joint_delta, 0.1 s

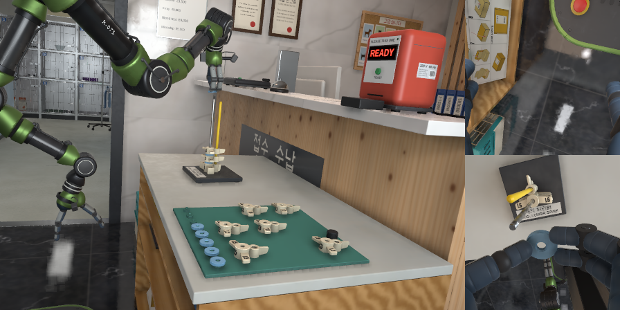R joints -33 46 83 29 -97 138, 597 177 1061, 9 2 -100, -8 -100 -3, 17, tips 0 -18 129, 12 14 130, -12 18 130. L joints 4 -33 92 0 -85 0, 165 227 548, 24 2 -97, -97 -7 -24, 126, tips 0 75 145, 12 -74 147, -12 -74 147. Torso joints 583. Base. Camera 172 -1076 1118, 38 90 -21, 93 -36 9

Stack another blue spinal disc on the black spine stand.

R487533435505533471485t500503499i500498499m500497499 L499500500500500501500 B500500500
